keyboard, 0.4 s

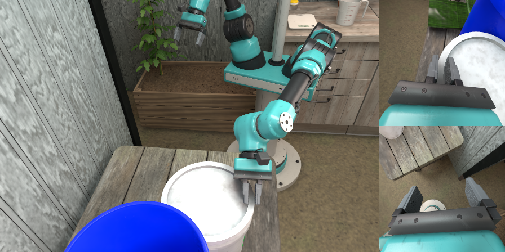R -51 509 1109, -36 75 -55, -88 -8 47, 94. L 106 634 410, -12 56 -82, -99 0 14, 18. Camera 898, -6 67 74, 100 9 0

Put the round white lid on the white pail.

L> a1 f1 s1 x18
